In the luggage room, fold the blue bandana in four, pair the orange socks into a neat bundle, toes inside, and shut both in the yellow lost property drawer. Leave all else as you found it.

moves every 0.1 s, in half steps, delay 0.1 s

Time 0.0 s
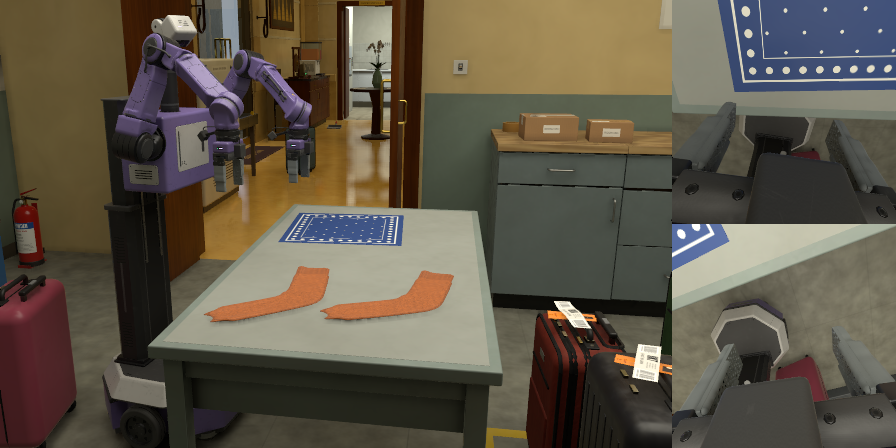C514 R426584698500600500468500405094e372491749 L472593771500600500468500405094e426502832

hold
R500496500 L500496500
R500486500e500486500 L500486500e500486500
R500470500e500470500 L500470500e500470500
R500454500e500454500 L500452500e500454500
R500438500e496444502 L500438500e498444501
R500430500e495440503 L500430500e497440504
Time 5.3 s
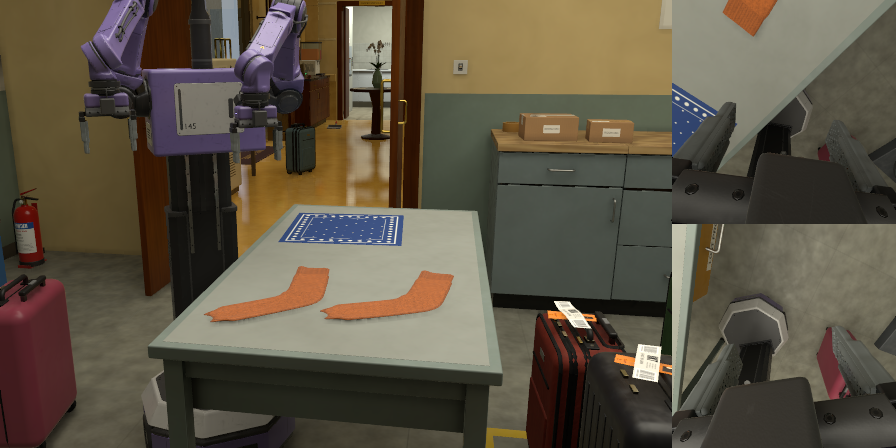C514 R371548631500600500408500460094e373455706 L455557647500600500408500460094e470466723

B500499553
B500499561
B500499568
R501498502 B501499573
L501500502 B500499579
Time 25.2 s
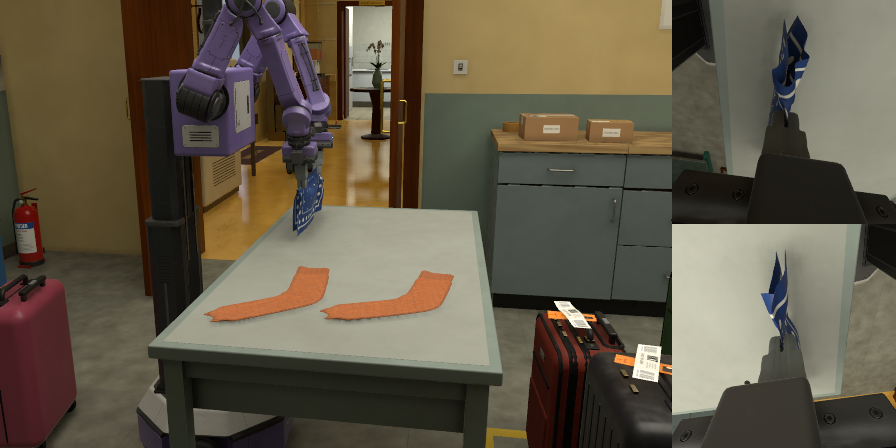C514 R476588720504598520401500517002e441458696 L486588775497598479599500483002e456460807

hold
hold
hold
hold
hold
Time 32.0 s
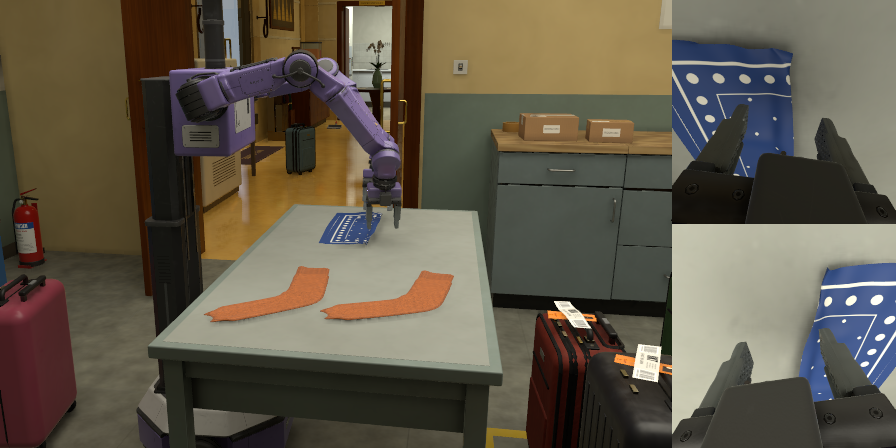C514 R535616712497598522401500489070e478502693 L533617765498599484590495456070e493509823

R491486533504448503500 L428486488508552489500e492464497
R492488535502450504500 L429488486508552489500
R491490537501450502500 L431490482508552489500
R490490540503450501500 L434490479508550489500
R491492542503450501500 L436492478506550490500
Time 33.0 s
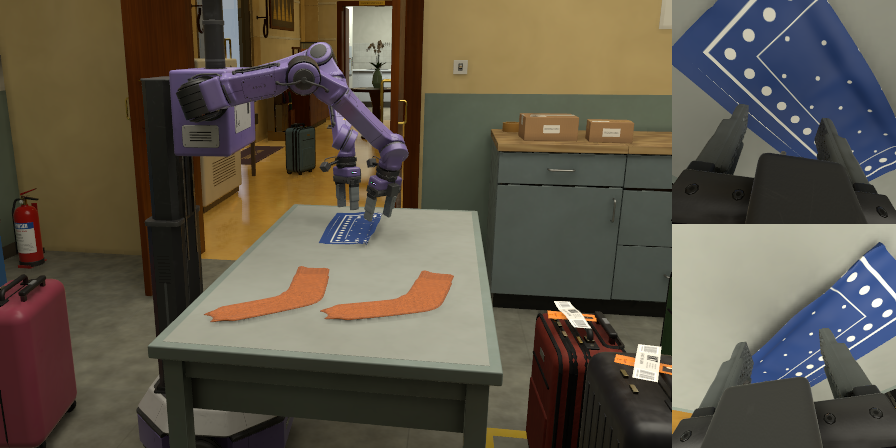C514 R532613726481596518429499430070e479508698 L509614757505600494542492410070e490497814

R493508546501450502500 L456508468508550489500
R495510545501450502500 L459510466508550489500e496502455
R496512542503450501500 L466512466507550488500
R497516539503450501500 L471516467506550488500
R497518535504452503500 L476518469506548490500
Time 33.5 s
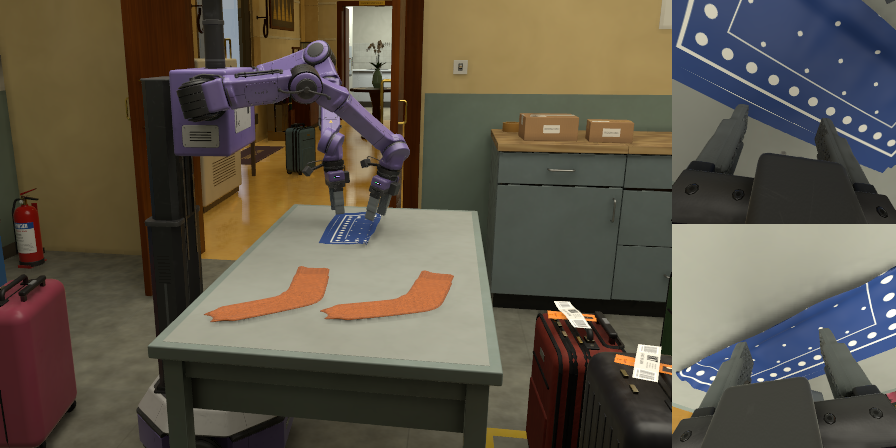C514 R531615735475596512455499411070e480514704 L502616750511599496511495401070e489497806

R500518531504454503500 L481518474506546490500
R500518527501460502500 L486518476507540492500
R501516520501466502500 L491516482505534493500
R500512513500476500500 L496512487504524494500
Le502508495
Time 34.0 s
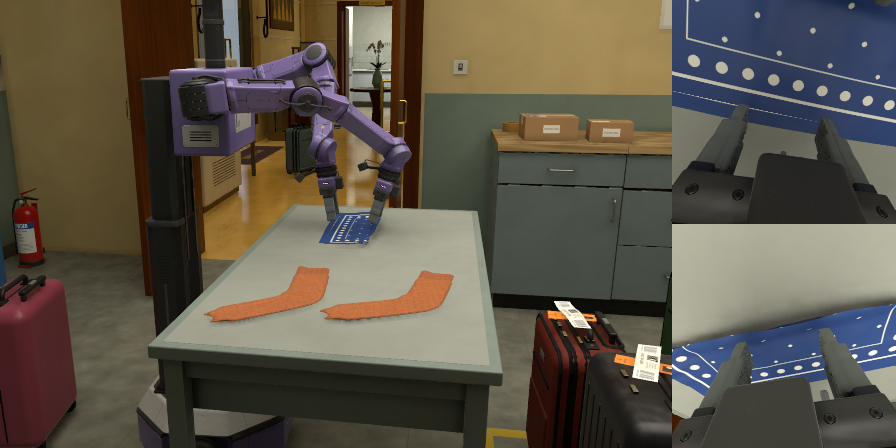C514 R531619739471596506480500402070e480523709 L499619746515599497485500401070e488499800

hold
hold
hold
hold
R496506500501500497494 L497506499500498500494
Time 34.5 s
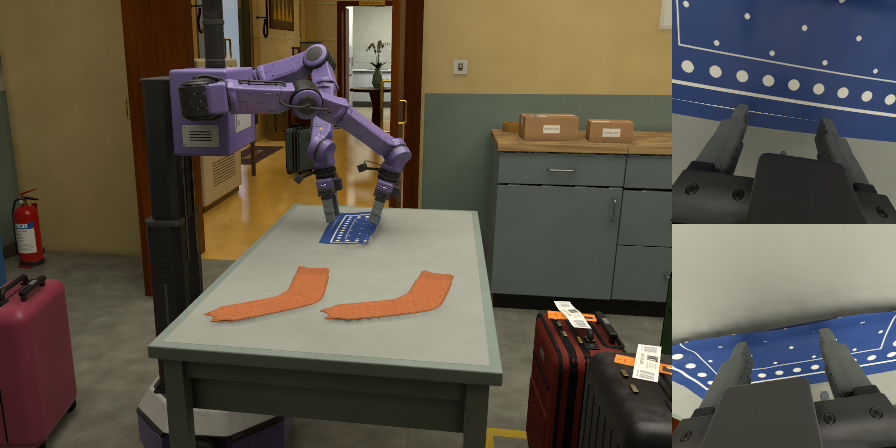C514 R531619740471596505482500402070e480524709 L499619746516599497482500402070e488499800

R493512499500498496500 L495512498
R490522498499498494500 L494522496
R491528500 L494528496
R496528500 L496528497
R498526501 L497526499
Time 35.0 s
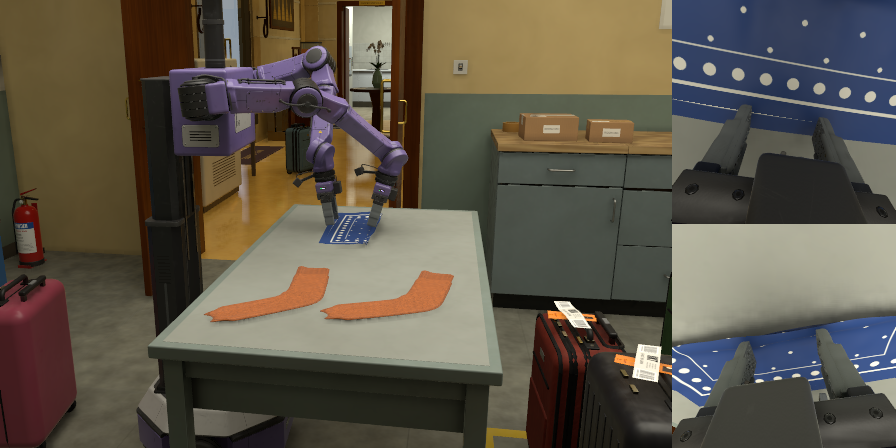C514 R529623740474596505483500401064e480523709 L498623745516599497483500402064e488502797

R500520500 L500520500
R498514501499500498494 L500516500500500500495
hold
R499504503500500500490 L499506503500500500491
R499502503500500500490
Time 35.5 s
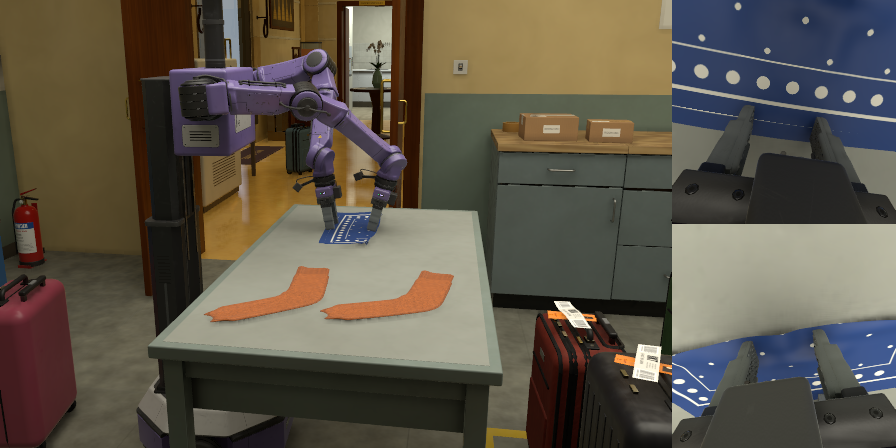C514 R529625740474597504483500401054e479525710 L498625745516599497483500401050e489504796

R502502504500500500490 L500504504500500500490
R502502504500500500490 L501504506
R502502504
hold
hold
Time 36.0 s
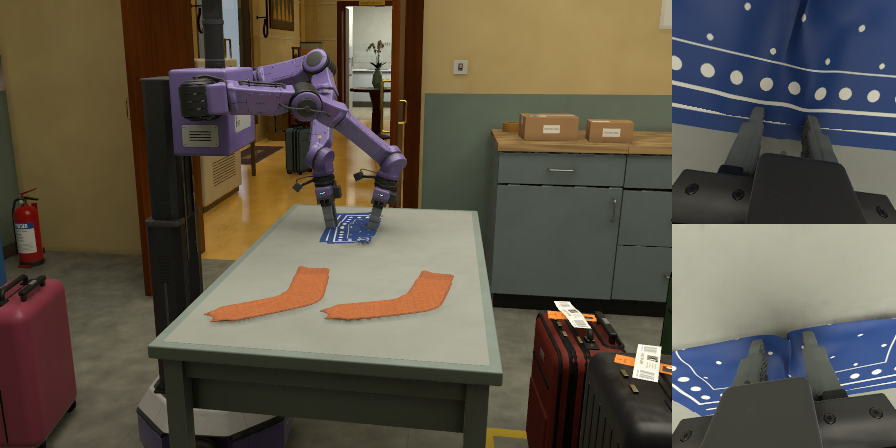C514 R529625740474597504483500401038e479526710 L498625745516599497483500401040e489503796

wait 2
R501504502500500500503 L502506504
R499504503500500500492 L500506504500500500490
R500506504 L501506506
R500506504500500500490 L501506506500500500490
L503506505500500500490
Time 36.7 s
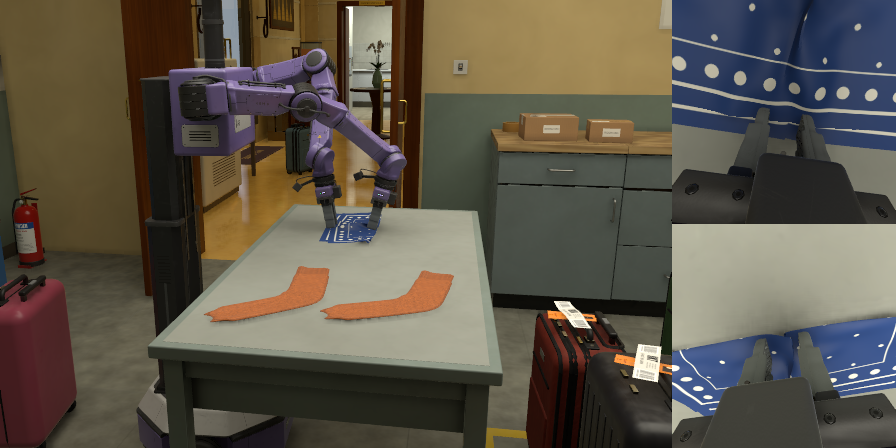C514 R529625741475597504483500401021e479526711 L498625746517599497483500401020e489503797

R500506504501500502490 L503506505500500500490
R500506504501500502490
R500506504501500502496 L503506505500500500497
L503506505
R502506504500500500495 L503506505500500500495
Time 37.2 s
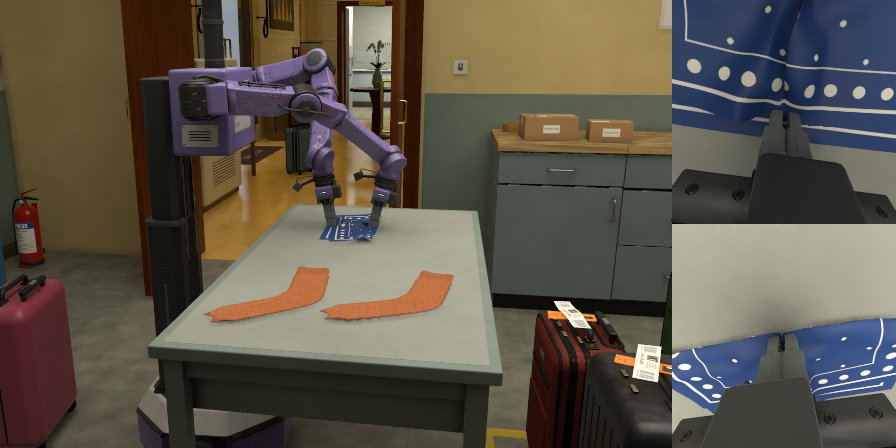C514 R529625741474597504483500401004e479527711 L498625747517599497483500401005e489503797

L503506505
R502506504 L503506505
hold
hold
hold
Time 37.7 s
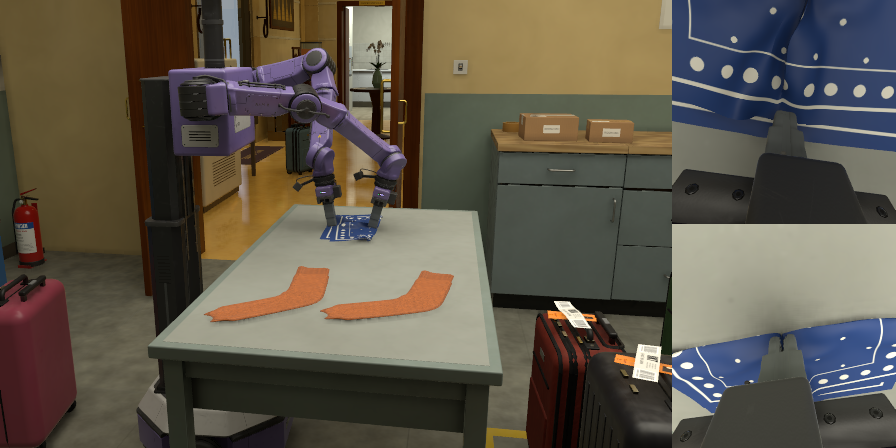C514 R530625742475597504483500401002e479527711 L498625747517599497483500401000e489503797

R500500500 L502498504
R500494500 L501492502501500502514
R500486500 L496484502
R500474500 L489478501500500500538
R500460500 L481474502
R498450501 L478476504500500500520
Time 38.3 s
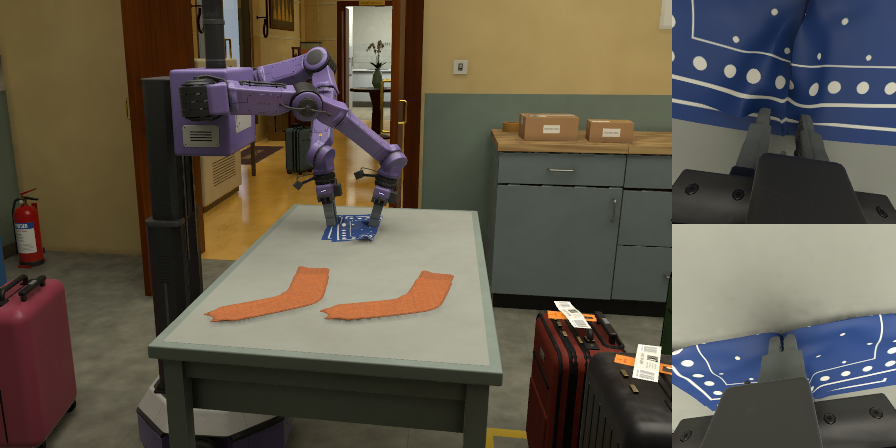C514 R530623742474597504483500401002e479523711 L498623748516599497483500401040e488500798

R500444500 L482482504
R500446500e502458486 L487488504
R500454500e500464487 L492494502
R499466498e499474489
R500478500
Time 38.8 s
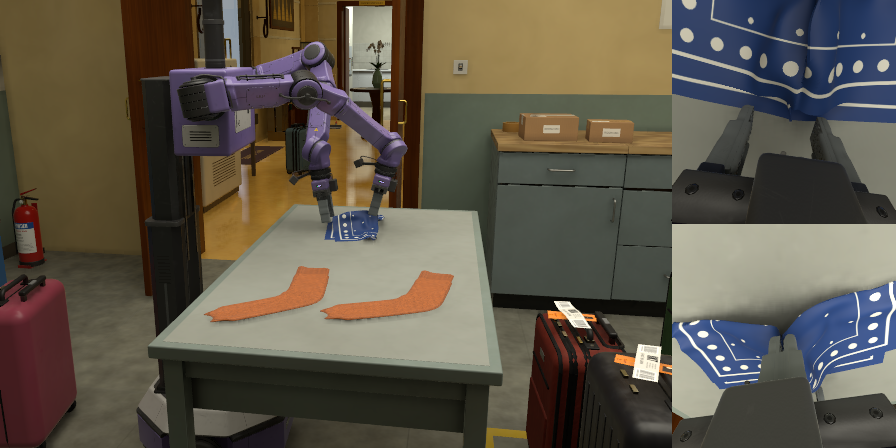C514 R530614742475597504483500401002e479516709 L495620748516599497483500401060e487497798

R500488500
hold
hold
hold
hold
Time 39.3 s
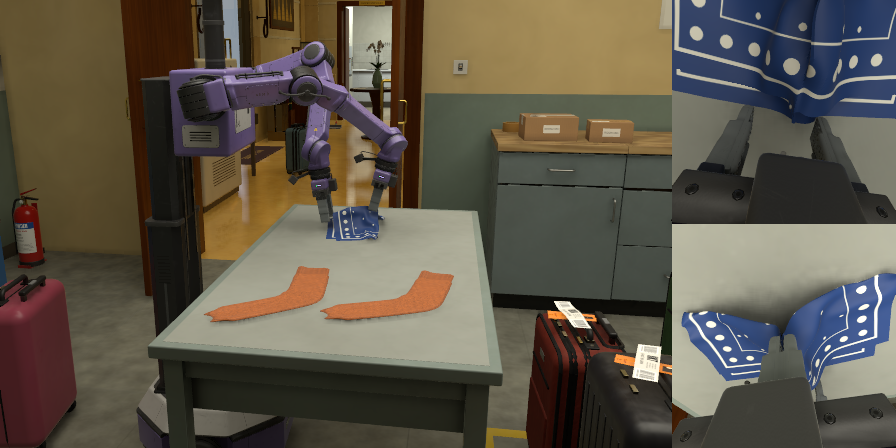C514 R530612742474597504483500401002e479515709 L495620748516599497483500401060e487497798

L501498497500500500522
L504498494500500500534
L512498488
L521500483
L532504483
L536510483
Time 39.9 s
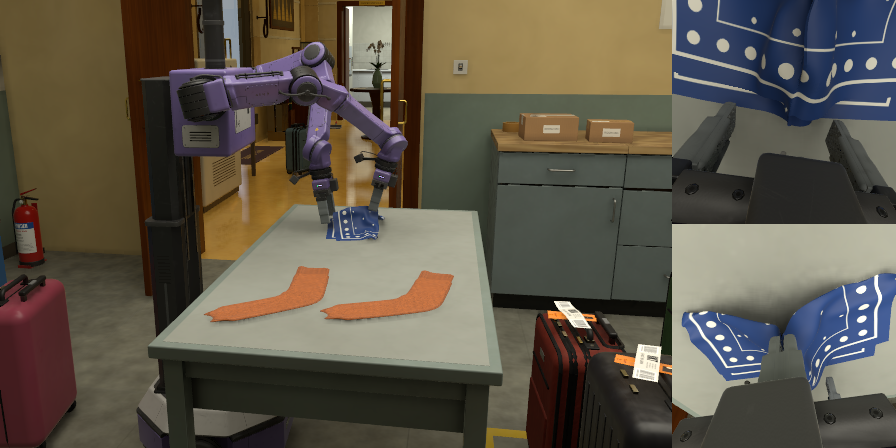C514 R530612742474597504483500401002e479515709 L497620746516599497483500401094e487499798

L534518488e512530501
L525526492500500500492e511530499
L514526498e508526498
L507522501499500498486e505518496
hold
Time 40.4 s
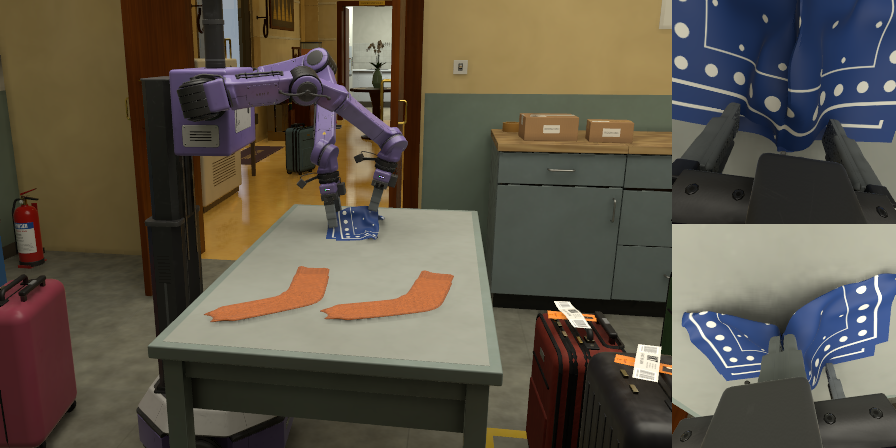C514 R530612742474597504483500401002e479515709 L502624744516599497483500401074e489504798

L501506502500500500490
L500502504500500500490
L500502504500500500485
L500504504
L502506504500500500490
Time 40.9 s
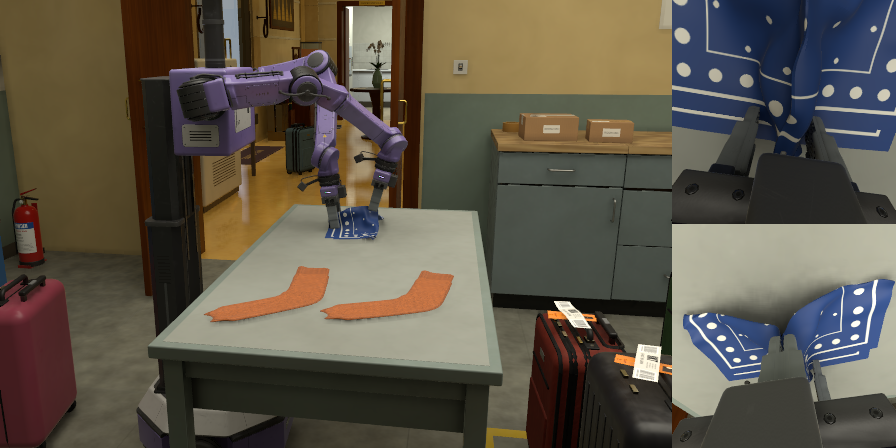C514 R530612742474597504483500401002e479514709 L502625745516599497483500401047e489504798

L500506504
L502506504500500500490
L501506506500500500490
L501506506500500500490
L501506506500500500490
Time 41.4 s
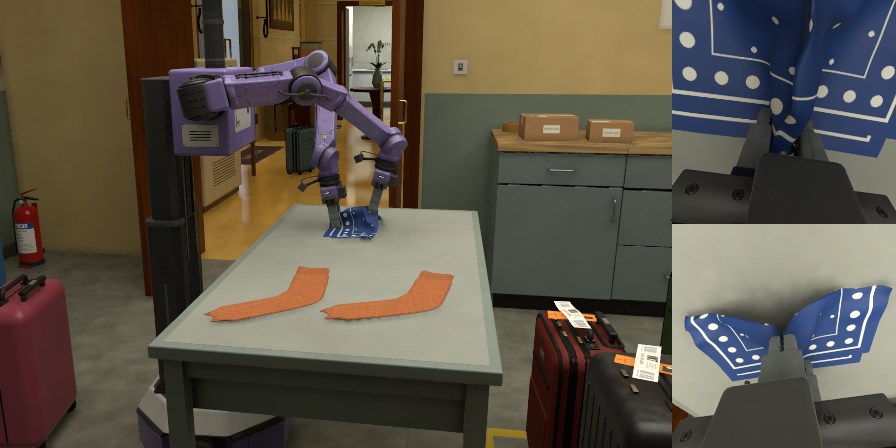C514 R530612742474597504483500401002e479514709 L502625746516599497483500401017e489504798

L501506506500500500491
R500500500
L501506506500500500495
hold
L501506506
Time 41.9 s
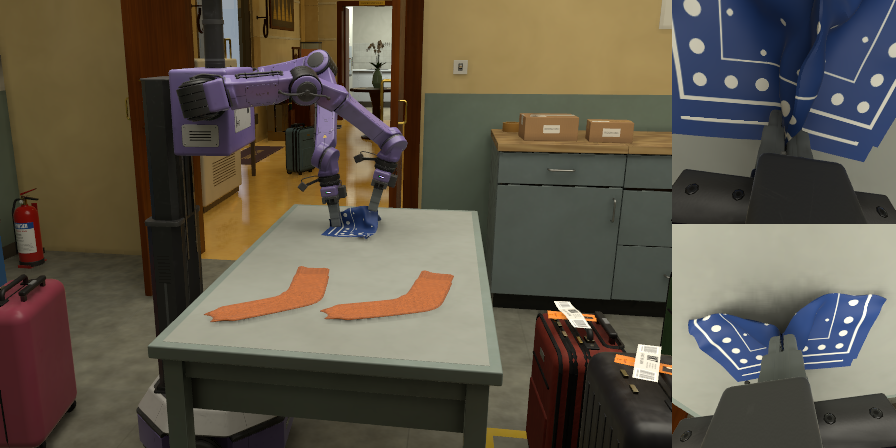C514 R530612742474597504483500401002e479514709 L502625746516599496483499401006e489504798

hold
hold
hold
hold
R502488499 L501488502
R503476496 L502472499
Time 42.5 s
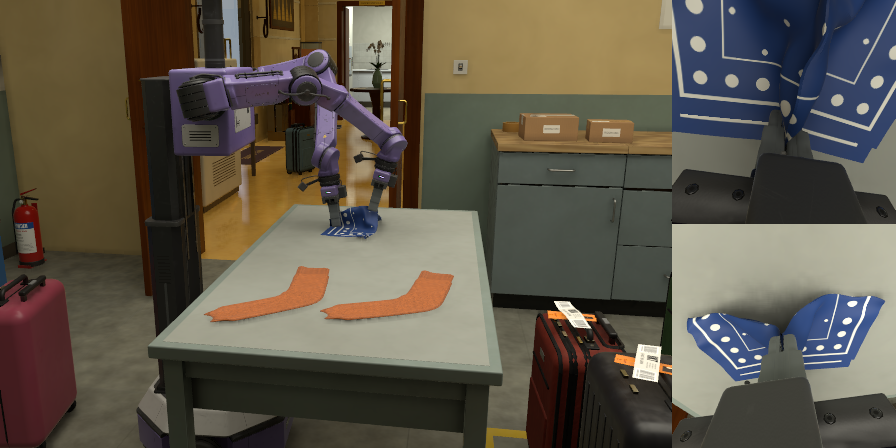C514 R530611742474597504483500401002e479514709 L502625747516599497483499401006e489504799

R506464495 L503446496e493464517
R507456492 L499424494e490452525
R507444492 L498406496e486442536
R507432497 L499392498e481432543
R506414508 L498386510e477430553
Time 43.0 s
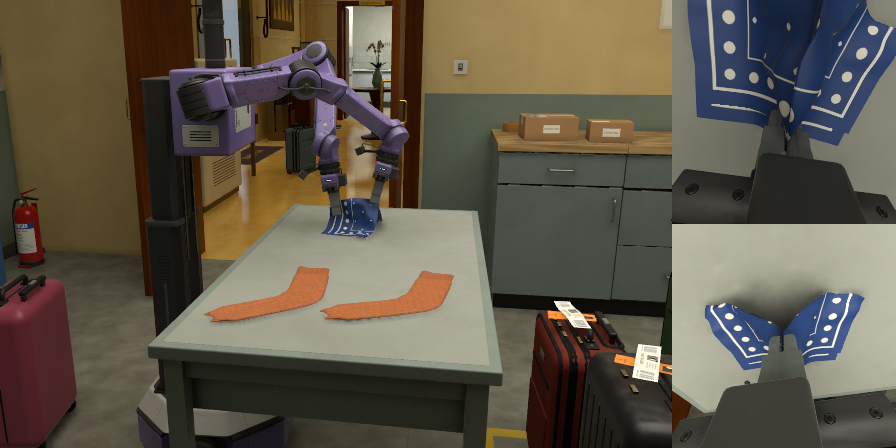C514 R531603741475597505483500401002e479509708 L502612746516599496483499401006e487495803

R502402523 L498386523e475430563
R496402546 L493394546e472434576
R491410569e488472517 L490408567e469438588
R488434590e496500524 L490434589e467450598
R490456603e501528530 L490458605e468464600
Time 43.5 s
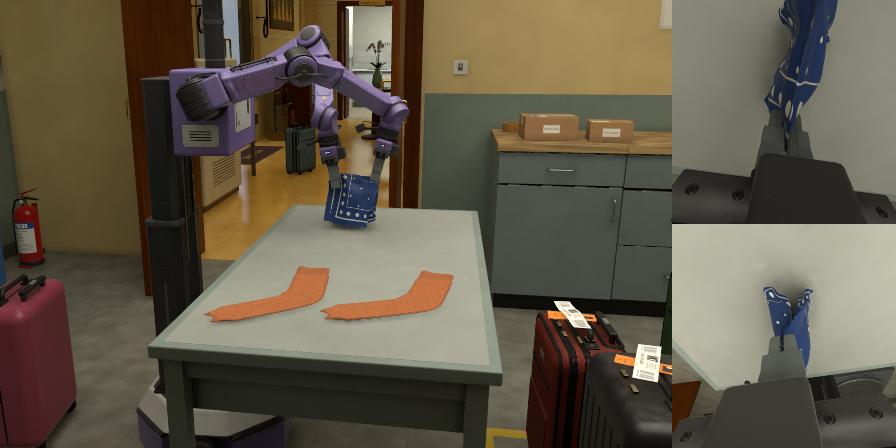C514 R530586749475597504483500401002e476501710 L501593755516599496483499401006e482482818

R492484604e505552538 L492484604e474478593
R496502597e503564543 L493504597e481490580
R497514581e501566544 L495514582e488500562
R497516563e498560541 L497518563e491502546
R499514540 L498512541e493504528
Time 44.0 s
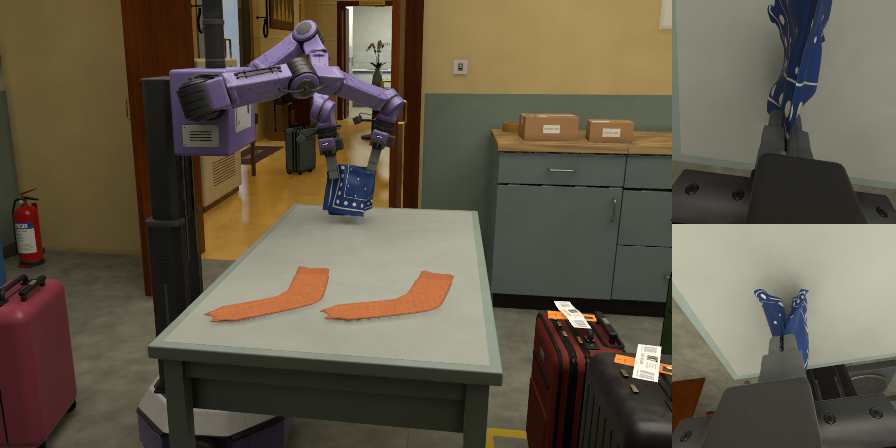C514 R529585767474597504483500401002e477512717 L500592772516599496483499402006e478480833

L499508521e497502512
R499504507 Le500502504
hold
hold
hold
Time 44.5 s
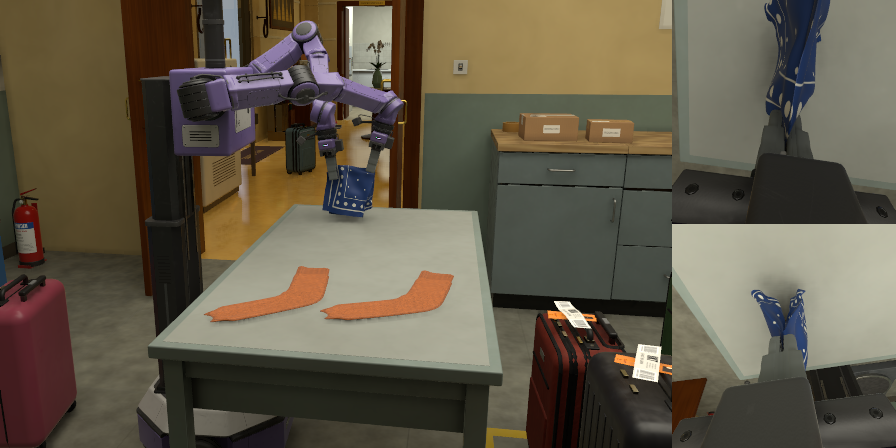C514 R529586769474597504483500401002e476515719 L500593775516599497483499401006e478480835

hold
hold
hold
hold
hold
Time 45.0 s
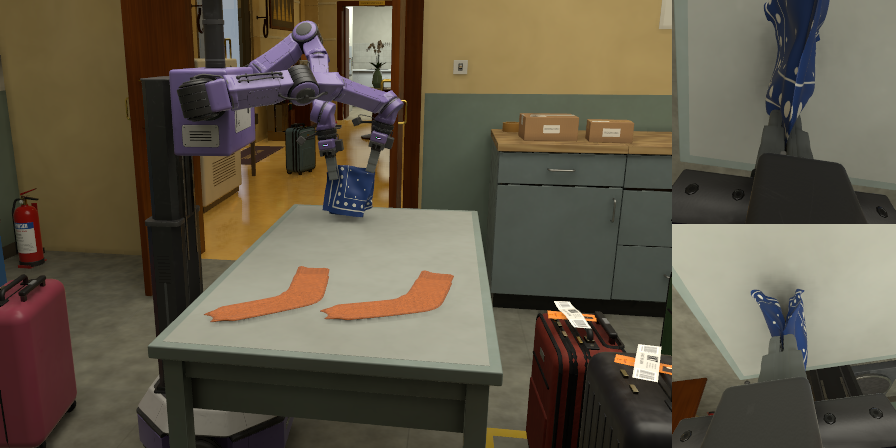C514 R529586769474597504483500401002e476515719 L500593775516599497483499401006e478480835

hold
hold
hold
hold
hold
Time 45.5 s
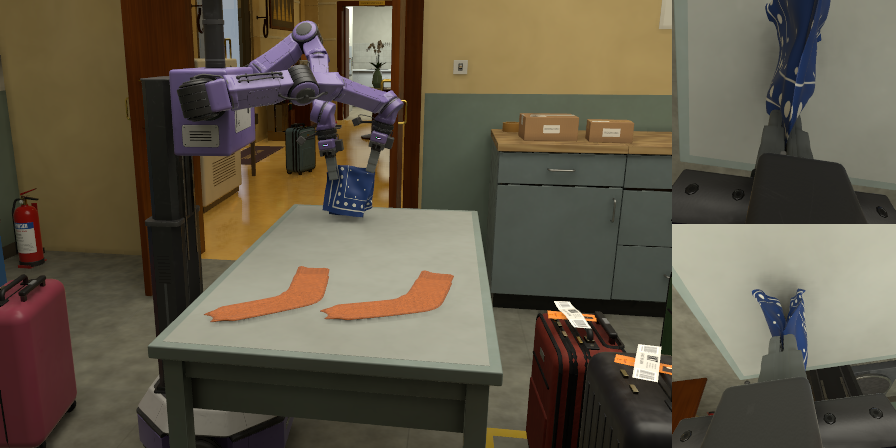C514 R529586769474597504483500401002e476515719 L500593775516599497483499401006e478480835

hold
hold
hold
hold
hold
R498506487 L498506486
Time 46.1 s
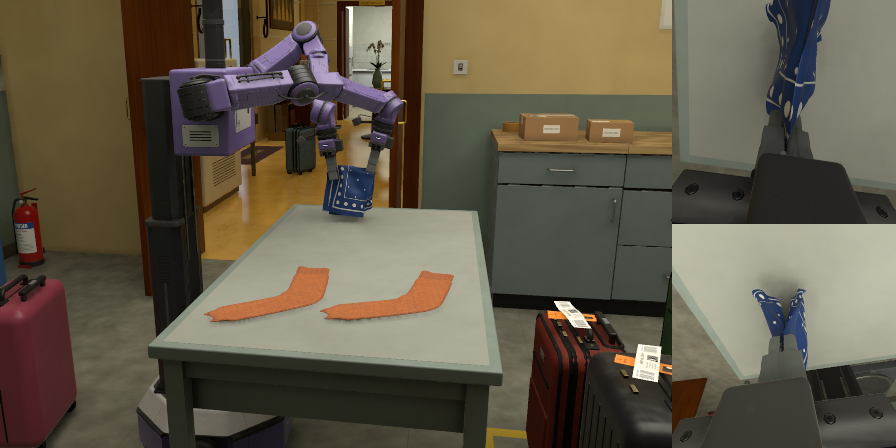C514 R529586769474597504483500401002e476515719 L500593775516599497483499401006e478480835

R495512471 L495514471
R493518448 L491524449
R489522432 L488532433e526518425
R486520416 L486534416e527524414
R483520406 L483532406e525526408
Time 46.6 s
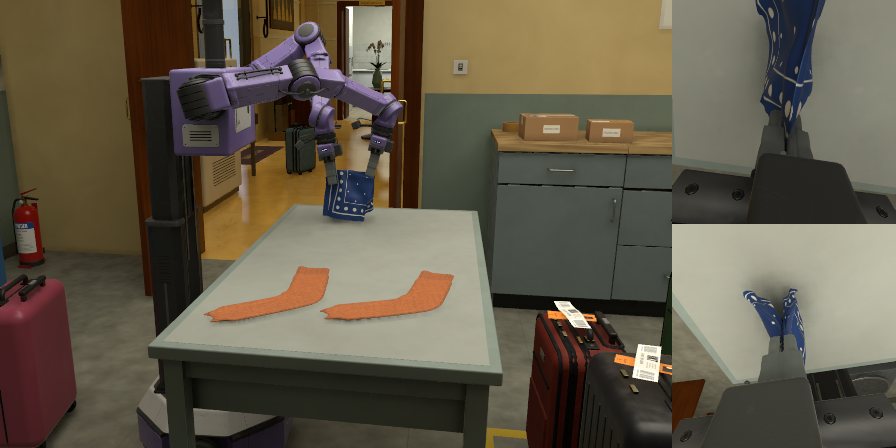C514 R528589761475597504483500401002e478509711 L499597766516599497483500401006e481482825

R481518400 L482528402e519528406
R480520399 L480524399e513526407
R480526399 L480528399e510534406
R483532400 L481532400e507538408
R484540403 L482538402e506546411
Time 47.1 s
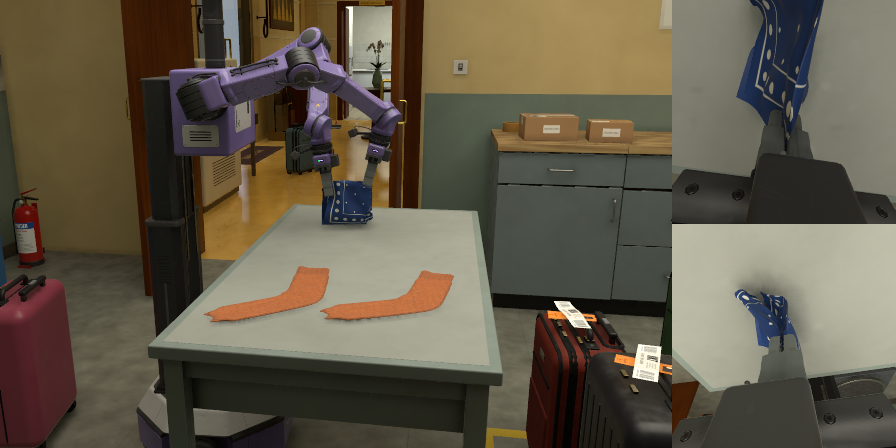C514 R525594742475597505483500401002e478502696 L496603748516599497483500401006e484488807

R483546406 L482544409500500500500e502550412
R484554412504500500500 L484548417504500498500e499556411
R484560417511500499500 L486552425510500497500e495560411
R485566423516500497500 L488552435514500498500e495566420
R486572425518500496500 L488552443518500496500e496574433
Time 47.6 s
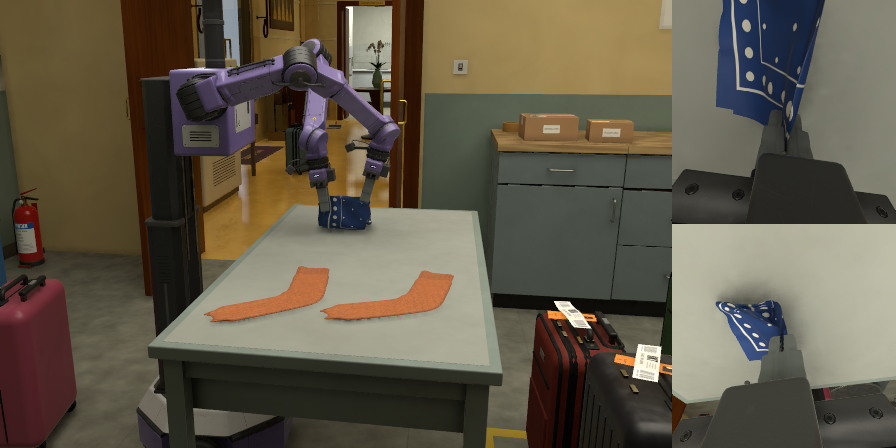C514 R522604725475596508483504402002e477503683 L493612732517599501483504402006e485498790

R488574428520500495500 L490548452518500496500e498578445
R487574431521500497500 L491544458518500496500e497580453
R488570433521500497500 L492538464518500496500e495580458
R487566435519500498500 L493534468519500498500e492578461
R490558443516500497500 L493528472518500496500e491572467
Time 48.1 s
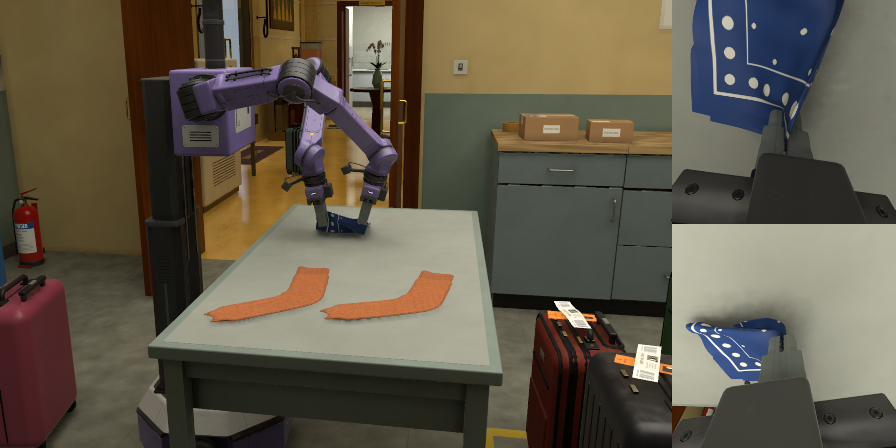C514 R520617712477595521484518403002e476512670 L492620724519597513483516403006e484513781

R493546452513500496514 L496522478514500498514e490556474
R495530467 L495516485510500497500e491540482
R497516479505500497522 L497508488505500497508e496530491
R500506487498500501500 L496502487497500499500e504524503
R501502484492500502500 L497500479491500500500e508520512
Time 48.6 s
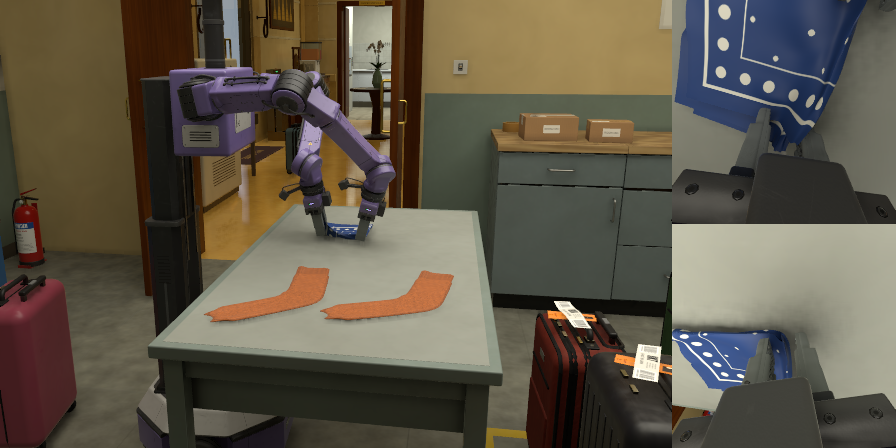C514 R519623706478594527484524404024e474516663 L491623720520596520484523404029e483522778

R502500477486500502500 L496500469486500502500e510528515
R501498470481500502500 L493500457482500504500e509538514
R501500464478500504500 L492500446479500503500e507546514
R500498462476500505500 L491500440475500503500e507548519
R500498462473500504500 L490498438473500504500e505550515
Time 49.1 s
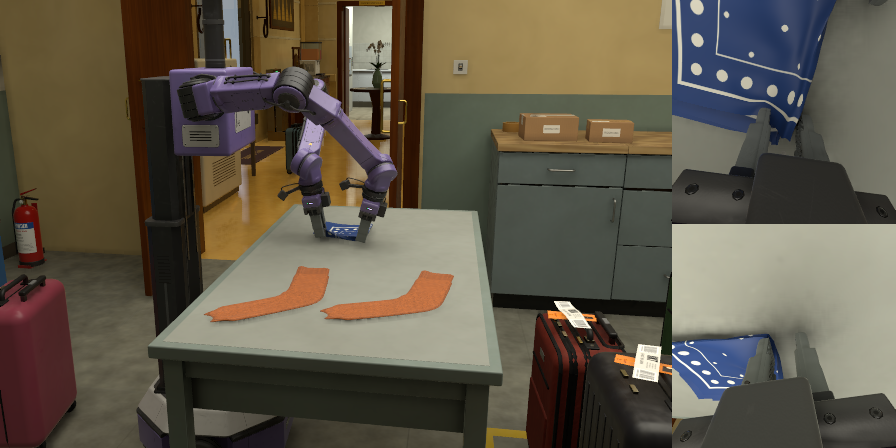C514 R519623700476596516483512402024e475514666 L490623712518598509483512402029e484528780

R501492464473500504500 L491492440473500504500e503538512
R501478470 L492478451479500503500e503516510
R503460479487500502532 L495460467487500502528e504494503
R506448488 L499448498e514474520
R506444499 L508444530
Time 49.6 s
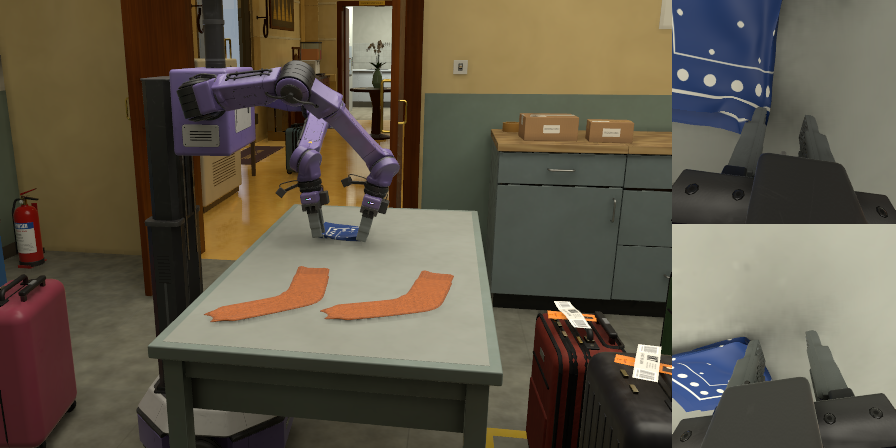C514 R519619695475597505483500401056e475510669 L488619704516599497483500401057e485531782

R511446513500504500500 L522446565498498501500
R511448523499508498500 L536450594499496503500e542450591
R512458530497514495500 L552458613500492504500e543458612
R510464531498518492500e498472510 L562464623499488507500e535464623
R509474531498520492500 L571472628499486507500e528470627
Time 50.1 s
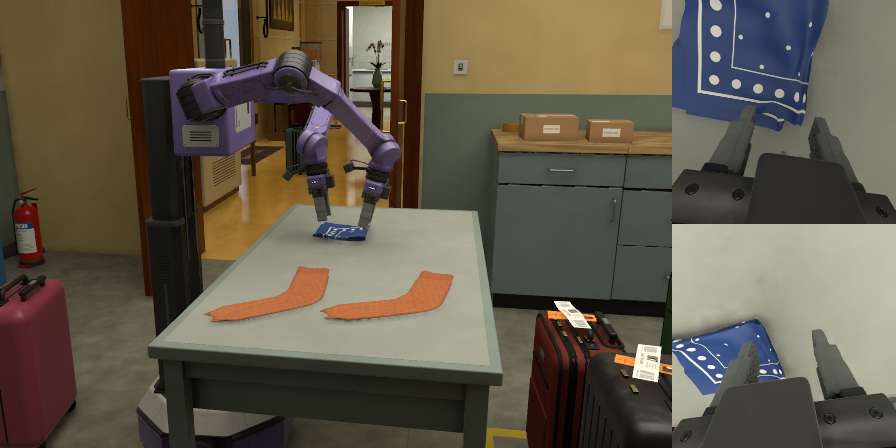C514 R521610698477597505478500402056e474503670 L495610720515599497486499401057e492523799

R509478531497522490500 L573478629499486507500e519476626
R507484532498520492500 L578484629501486506500e510482626
R507486532497520490500 L580488630501486506500e503490621
R505490533498520492500 L580492630501486506500e495496622
R505492533498520492500 L582494629498486505500e489498614
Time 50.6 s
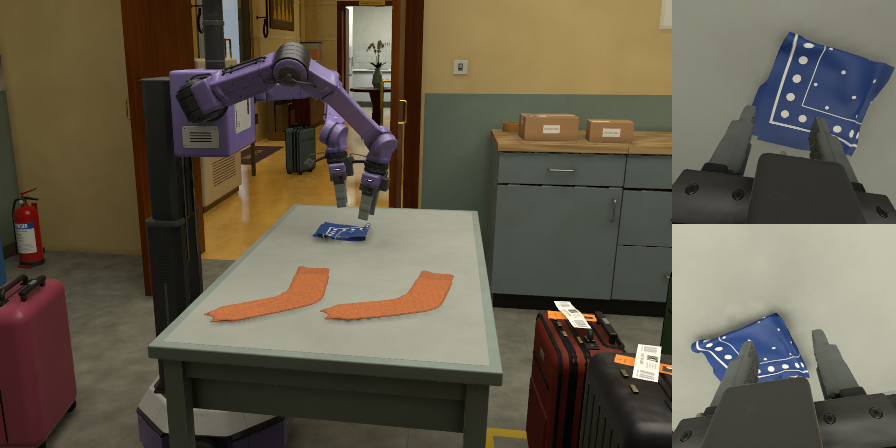C514 R523606704484598506465500406056e473499673 L510606744511599497495497400057e494519822

R504496531498518492500 L581498627498488505500e482502611
R504498531498518492500 L583498626498488505500e479504599
R506498530498518492500 L585498626500488504500e476504589
R504498531498520492500 L585500626500488504500e476508578
R504500531498520492500 L585500626500486504500e473508573
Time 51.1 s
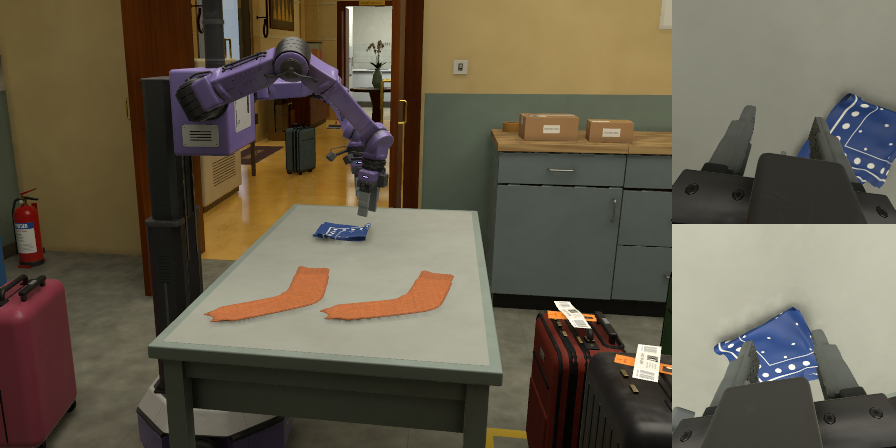C514 R524606710489599507454501411056e474496677 L525606767508600496503496400057e490520841

R504500531497520490500 L585502626499486507500e476510560
R504502531497520490500 L584502624499486507500e478512551
R504500531497522490500 L584502624499486507500e481514543
R503502530497524490500 L581502617499484507500e484514532
R504500527497526488500 L575502608498484505500e487512524
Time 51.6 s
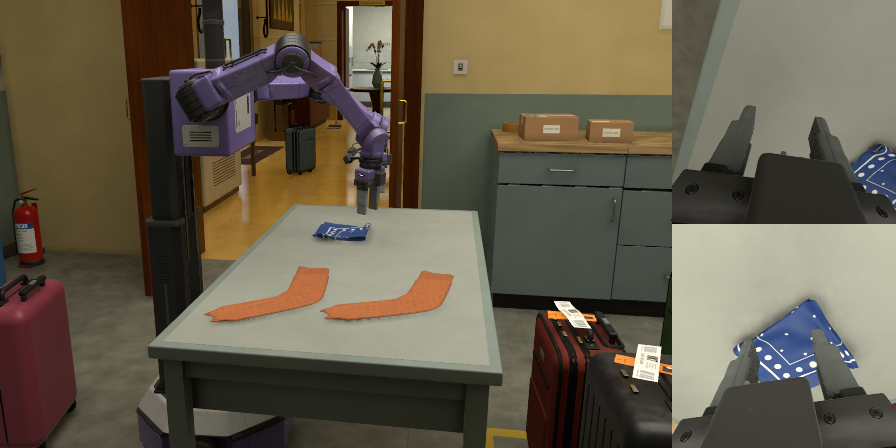C514 R524606716496600506442503419056e474493683 L541606791504600496513495401057e486522851

R504500522497524488500 L562500592498484505500e492510515
R504498518497522490500 L548498572498484505500
R503498510498516492500 L529498546
R502498504498510496500
R501500502 L506500508
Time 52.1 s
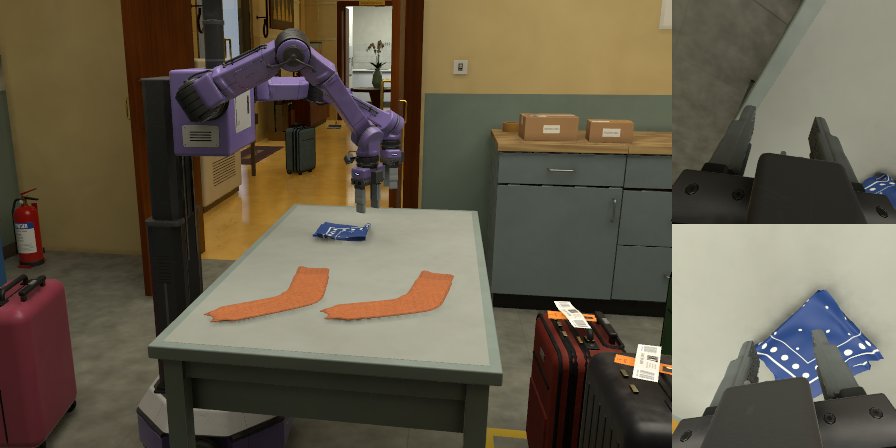C514 R525606719503600504432505427056e473490689 L549606804501600495522495403057e485524853

hold
hold
hold
hold
B500500496
B500500490
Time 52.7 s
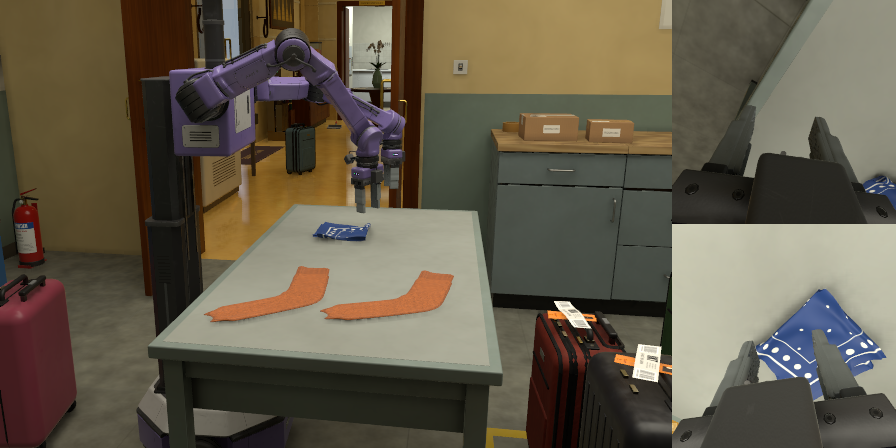C514 R525606719503600504431505428056e473490689 L550606804501600495522495403057e485524853

B500500481
B500500474
R498500496 B500500466
B500500459
L499498498 B500500452
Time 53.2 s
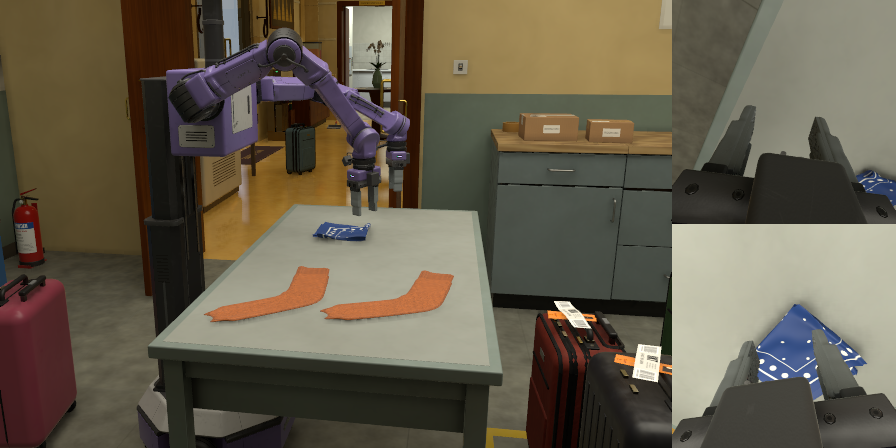C514 R521606707503600504425505435056e466490682 L554606789500600495512495401057e494524844

B500500445
R499500498 L500498496 B500500439
B500500434
R498500496 B500500429
L499500498 B500500424
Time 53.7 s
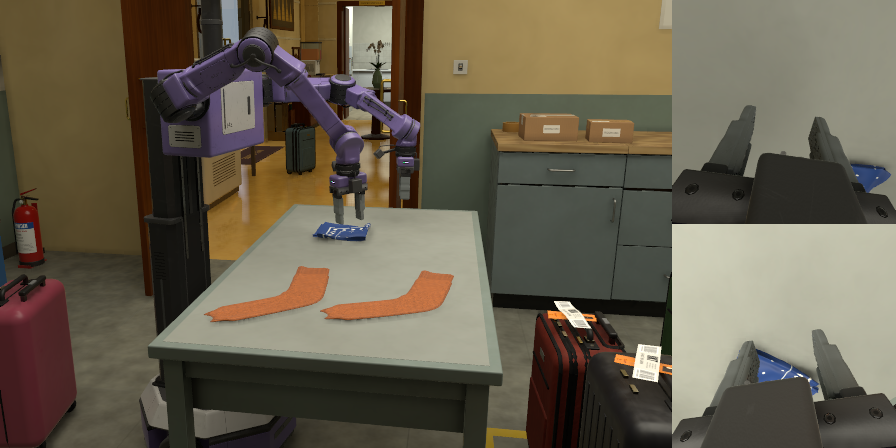C514 R507606682504600503412505452056e448490669 L557606754499600495491495401057e510524821

B500500420
B500500417
B500500414
B500500411
B500500410
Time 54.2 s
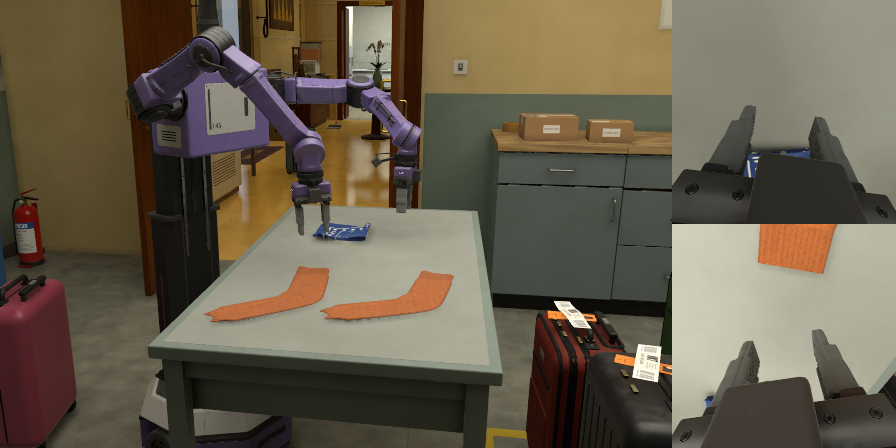C514 R480606653505600502402505480056e420490658 L549606708498600496462495408057e524524785

B500500409
B500500410
B500500410
B500500412
B500500413
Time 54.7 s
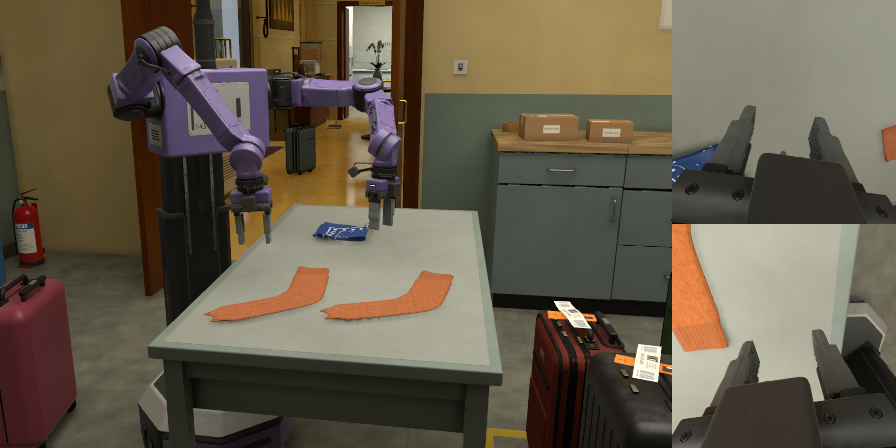C514 R443606633505600500401505511056e387490656 L526606663496600497435495424057e526524745

B500500416
B500500419
B500500424
B500500429
B500500434
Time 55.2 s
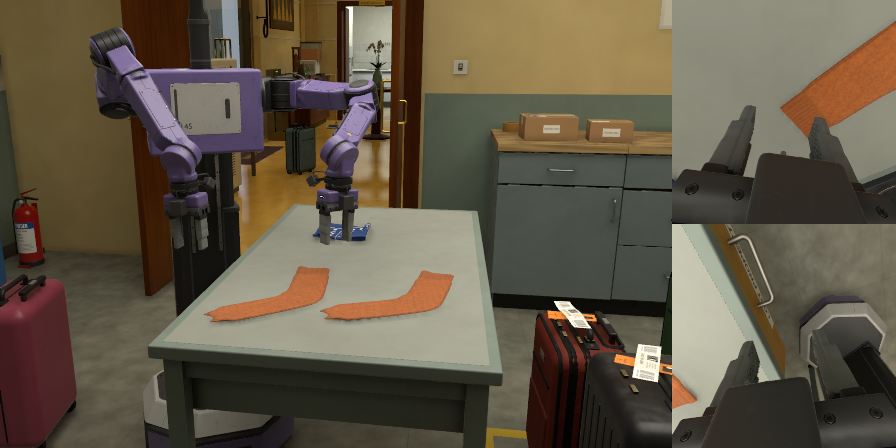C514 R406606625505600499408505538056e360490663 L495606632496600498417495445057e518524710

B500500439
B500500445
L501500502 B500500452
R503498501 B500500459
B500500466
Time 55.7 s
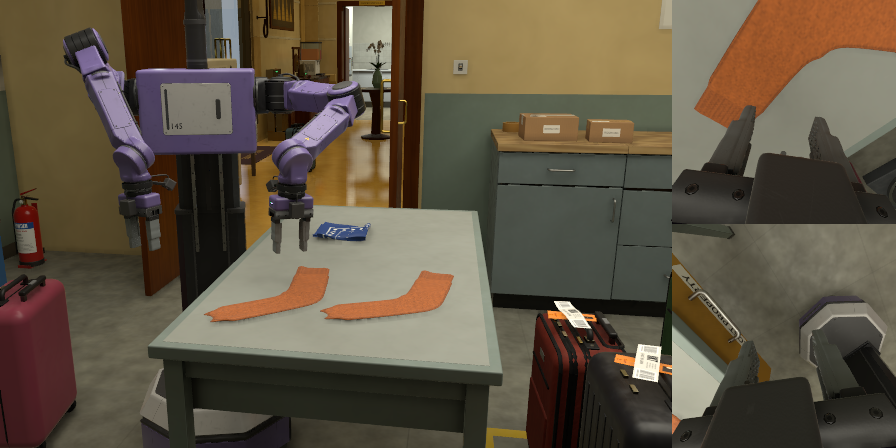C514 R382606626505600498417505555056e343490672 L469606616495600499408495461057e507524688

L503500501 B500500473
B500500481
R502500499 L503500501 B500500489
B502500496
L503500501 B508500500
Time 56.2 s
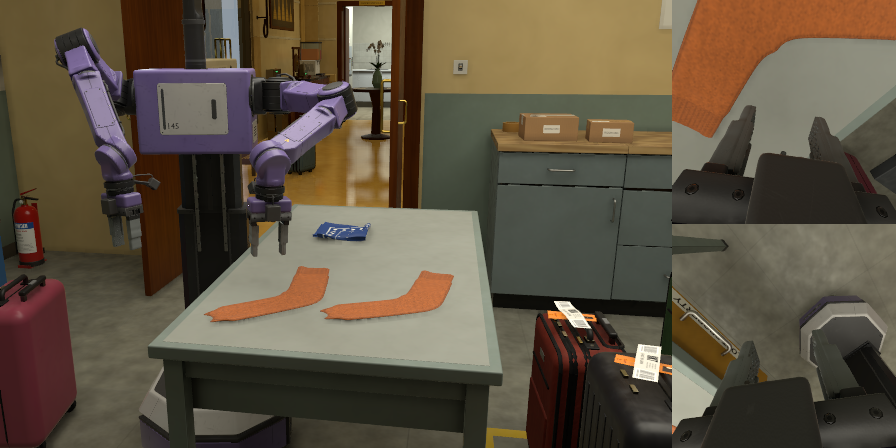C514 R374606627504600497420505560056e338490675 L461606612495600499406495467057e502524682

L503500501 B519500501
R501502497 B532500500
B543500500
B553500499
B560500499
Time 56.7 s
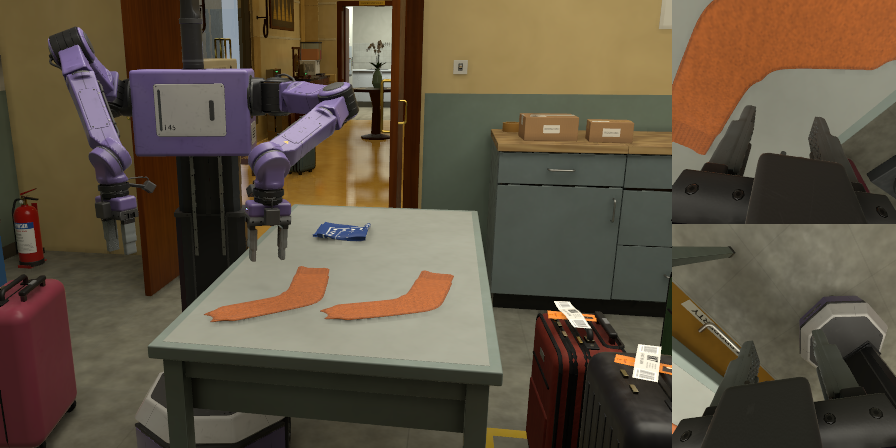C514 R374606610504600497420505560056e338490658 L461606595495600499406495467057e503524665

B566500499
B569500500
B571500500
B571500499
B568500499
